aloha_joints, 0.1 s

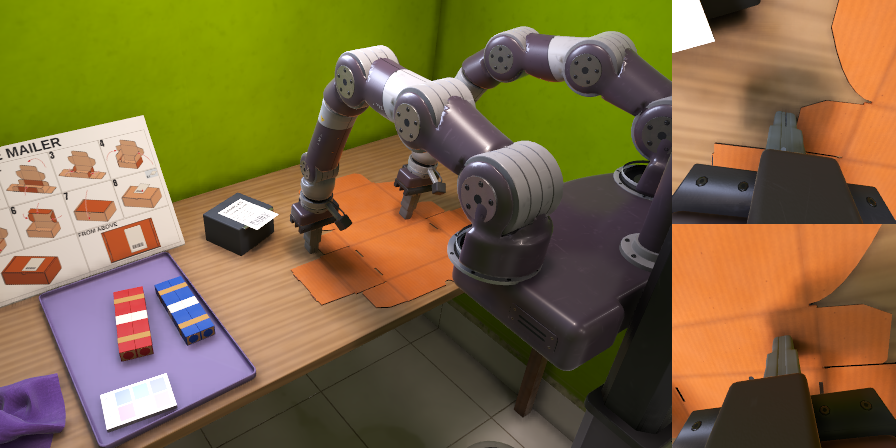R joints -10 67 19 65 18 21 -5, 551 -75 16, 13 14 -98, 0 -99 -14, 0. L joints 1 74 2 79 0 17 0, 555 194 14, 15 0 -99, 0 -100 0, 0. Torso joints 774. Base. Camera -356 730 790, 69 -46 -56, -54 -84 2
[0.010, 1.296, 0.027, 1.378, -0.005, 0.294, -0.009, 0.00, -0.177, 1.168, 0.336, 1.127, 0.311, 0.374, -0.094, 0.00, 0.774, 0.000, 0.000, 0.000]

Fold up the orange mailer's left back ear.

[-0.007, 1.300, 0.028, 1.375, -0.010, 0.295, 0.013, 0.05, -0.176, 1.193, 0.334, 1.108, 0.312, 0.370, -0.096, 0.00, 0.773, 0.000, 0.000, -0.001]
